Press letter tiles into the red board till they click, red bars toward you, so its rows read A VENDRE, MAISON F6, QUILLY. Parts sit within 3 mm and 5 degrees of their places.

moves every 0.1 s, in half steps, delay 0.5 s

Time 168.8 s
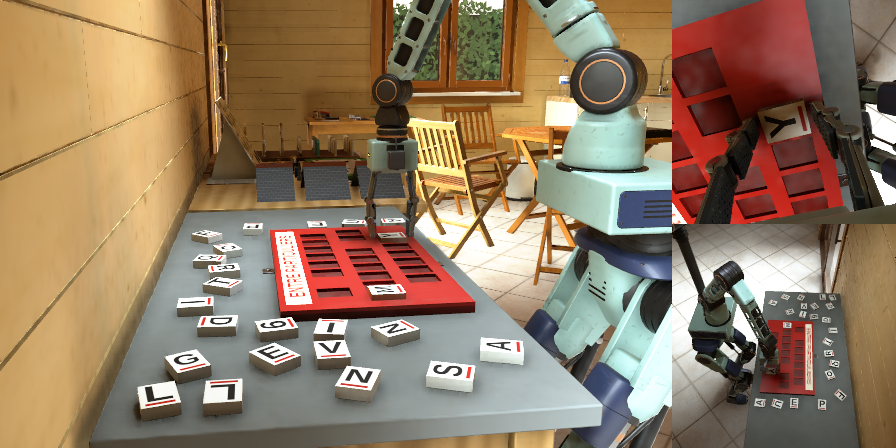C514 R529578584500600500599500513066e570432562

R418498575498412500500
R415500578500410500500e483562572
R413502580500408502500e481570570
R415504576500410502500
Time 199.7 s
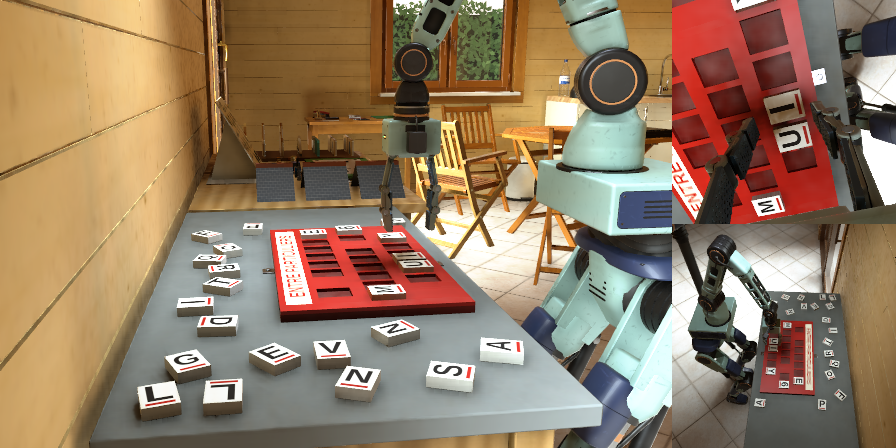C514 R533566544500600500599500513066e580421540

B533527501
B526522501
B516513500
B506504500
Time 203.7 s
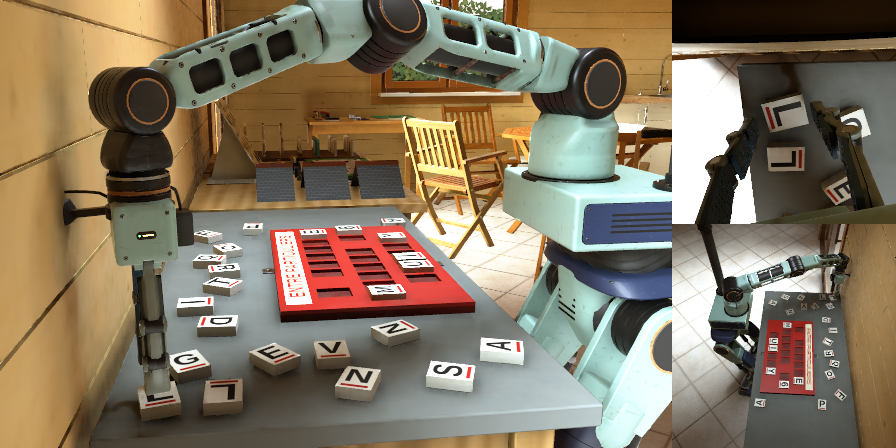C514 R449575416500600500465500594066e515485470

R500508498
hold
R500500500
hold
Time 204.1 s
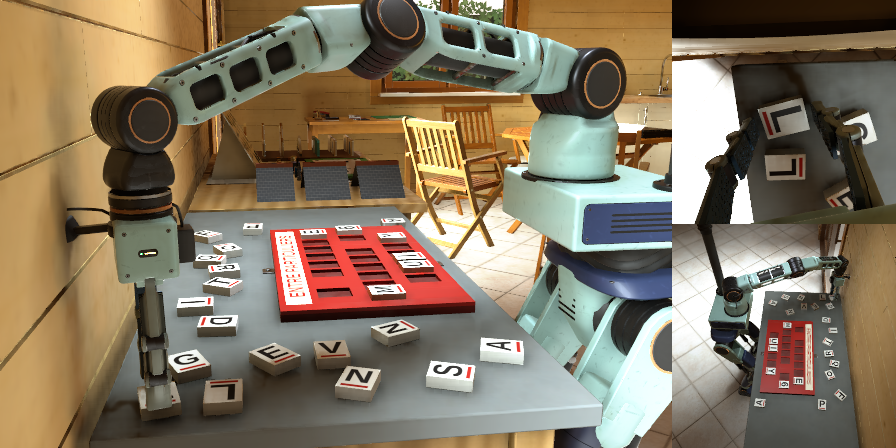C514 R449582417500600500466500594063e515488470

hold
hold
R500480500
R502458502500498500500
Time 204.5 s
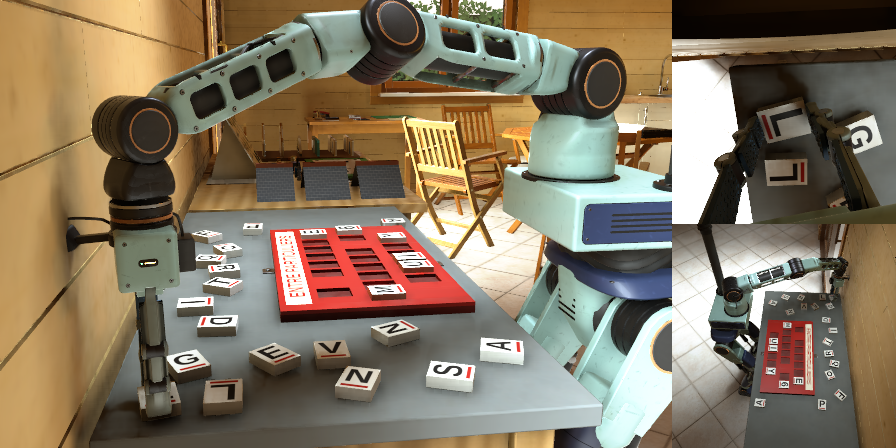C514 R449582417500600500466500594053e515489470

R509450516500496500500
R520458534500492500500
R535468563500482498500e503410576
R553478591500476498500
R561490604498472498500
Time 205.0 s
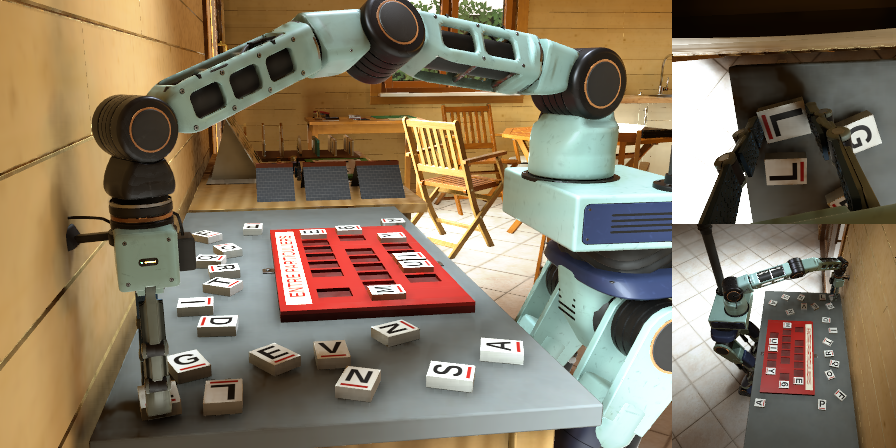C514 R449579417499600500466500594053e515486471

R567496612500470498500
R567498614501468496500
R565500611501468496500
R567502614503470496500
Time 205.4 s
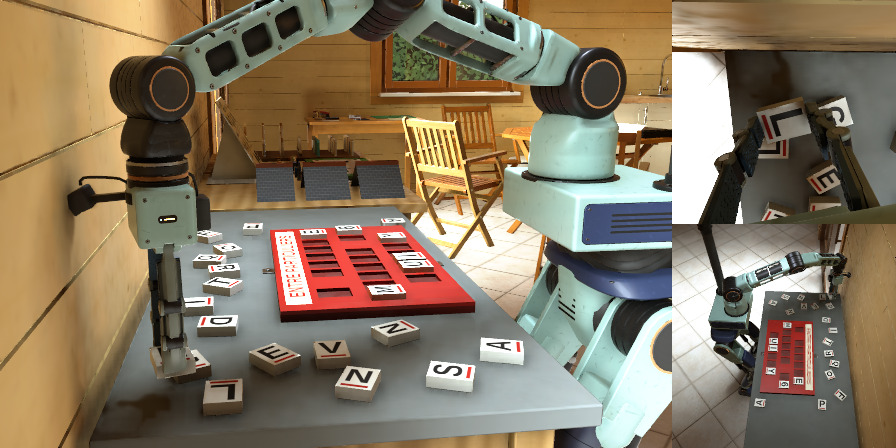C514 R456571429499600500455500589053e516466485

R567502614502470498500
R567502614500468498500e541456576
R567500612500470498500e543464577
R565500613500470498500
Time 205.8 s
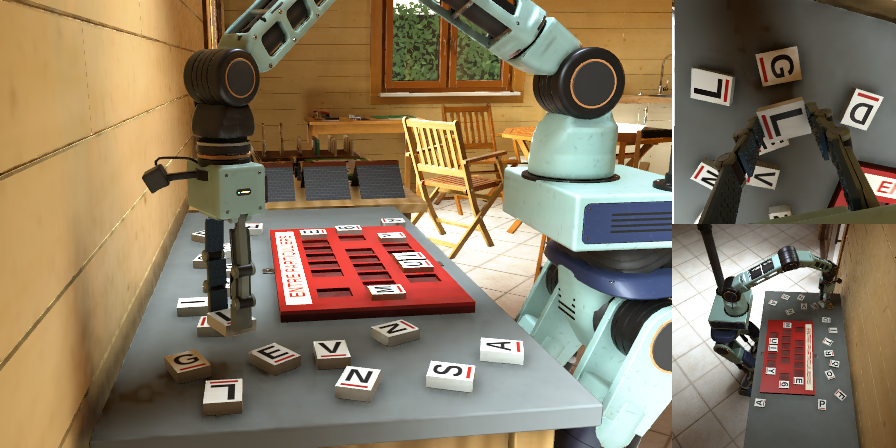C514 R469570450499600499437500578053e523449504

R564500609500470498500
R564502609500470498500
R565502611502470498500
R565500611502470498500
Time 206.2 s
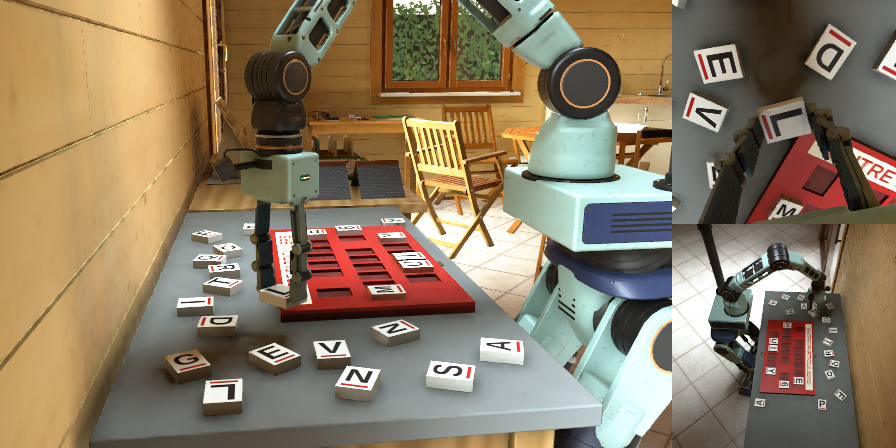C514 R486570478499600499419499559053e533438520

R566500609500468498500
R566500609500470498500
R565502611500470498500
R566502609500468498500e570494553
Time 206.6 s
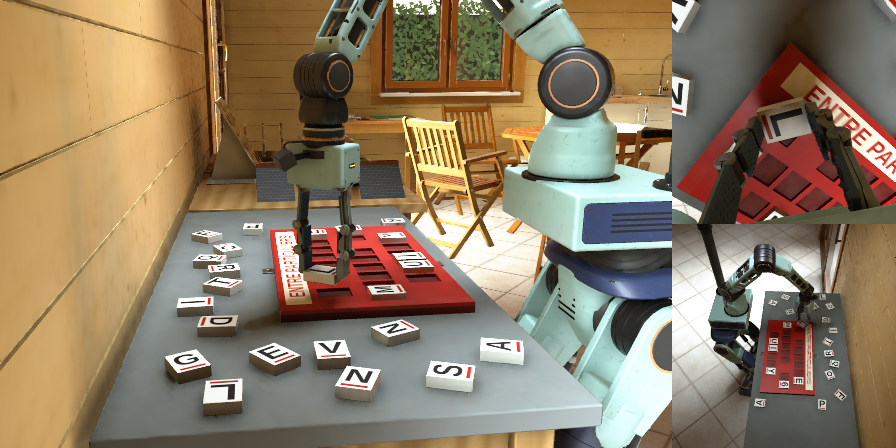C514 R498571500499600499409499541053e546431534

R564502609502470498500e572498550
R562502607502472500500e570500543
R558504596500472500500
R541506568500480498500
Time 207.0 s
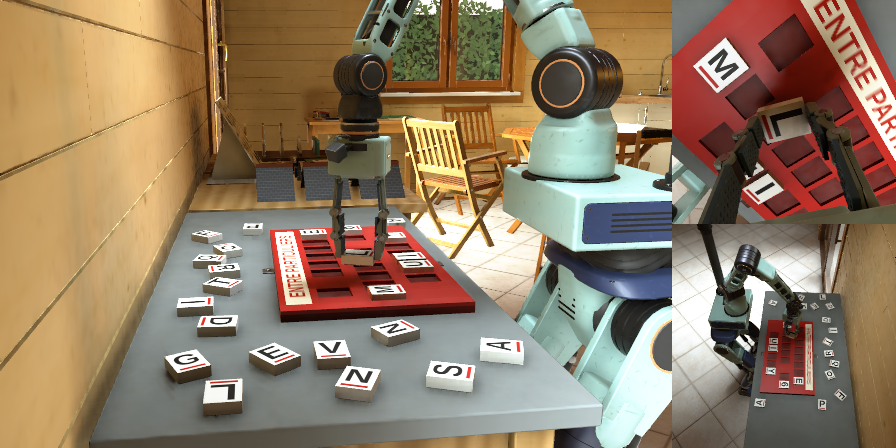C514 R515571527499600499401499516053e561427545

R524508545502488498500
R509514520
R503520505502498500500
R500514500
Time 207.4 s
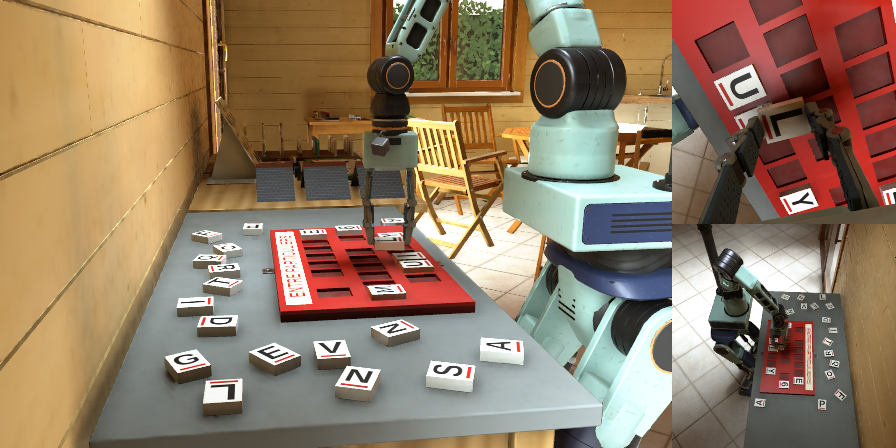C514 R527571548499600499400499496053e577428556

hold
hold
hold
R500508502
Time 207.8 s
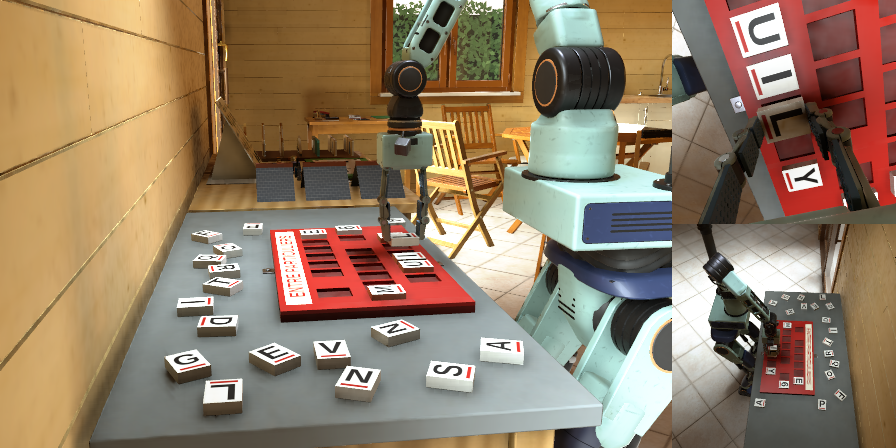C514 R532574556500600499401500488053e578429559

R499516504
R499518504500502500500
R500516502
R500516500
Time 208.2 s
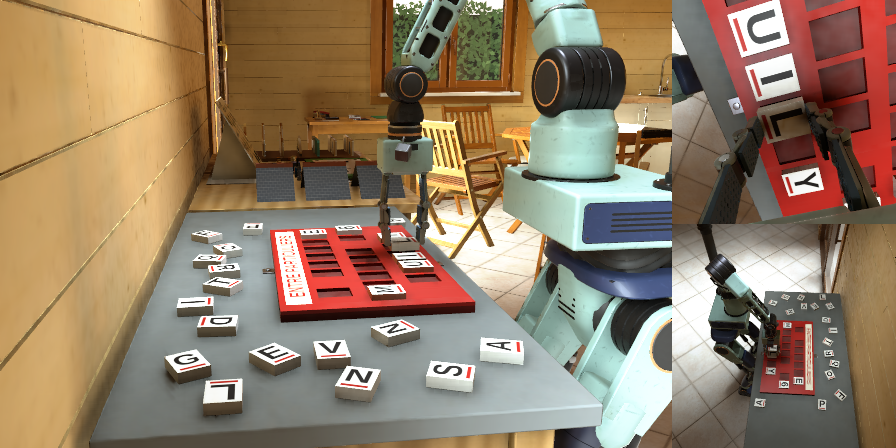C514 R532575556500600500401500487053e577430559

R500516500
R500516500
R500520502
hold
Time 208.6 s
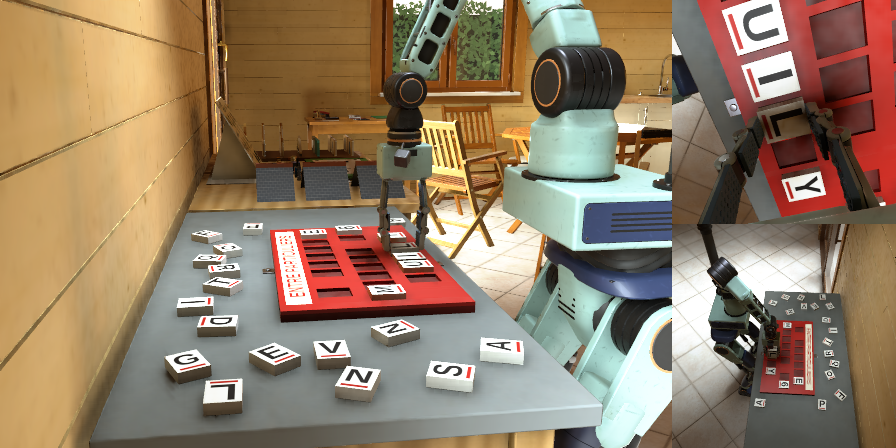C514 R532579557500600500401500488053e574432561

R500518502
R498508502
R500498500
R500496500
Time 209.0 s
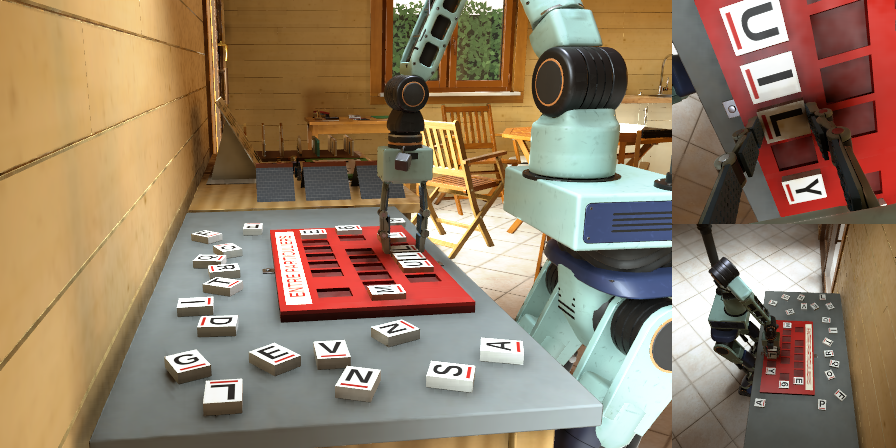C514 R532579556499600500401499488053e573432561

hold
hold
R500500500
hold
